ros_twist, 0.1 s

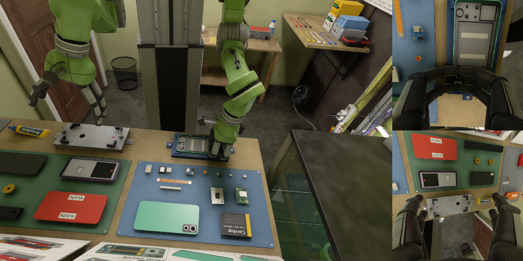R 355 -276 202, 6 -33 -94, -19 -93 31, 126, tips 18 -74 147, 18 74 147, -18 74 147, -18 -74 147. L 382 112 19, -3 -16 -99, -98 18 0, 0, tips 18 9 130, 18 -6 129, -18 -12 131, -18 13 130. Base. Camera 797 -47 550, -69 15 -71, 14 99 7

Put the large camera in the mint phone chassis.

right_twist: {linear: {x: 0.000, y: 0.000, z: 0.000}, angular: {x: 0.00, y: 0.00, z: 0.00}}
right_gripper: {position: 0.126}
right_thumb: {thumb_x: 0.000, thumb_y: 0.000, thumb_z: 0.000}
right_index: {index_x: 0.000, index_y: 0.000, index_z: 0.000}
right_middle: {middle_x: 0.000, middle_y: 0.000, middle_z: 0.000}
right_ring: {ring_x: 0.000, ring_y: 0.000, ring_z: 0.000}
left_twist: {linear: {x: 0.000, y: 0.000, z: 0.000}, angular: {x: 0.00, y: 0.00, z: 0.00}}
left_gripper: {position: 0.013}
left_thumb: {thumb_x: 0.000, thumb_y: 0.000, thumb_z: 0.000}
left_index: {index_x: 0.000, index_y: -0.017, index_z: -0.002}
left_middle: {middle_x: 0.000, middle_y: -0.012, middle_z: -0.002}
left_ring: {ring_x: 0.000, ring_y: 0.000, ring_z: 0.000}
cmd_vel: {linear: {x: 0.000, y: 0.000}, angular: {z: 0.00}}
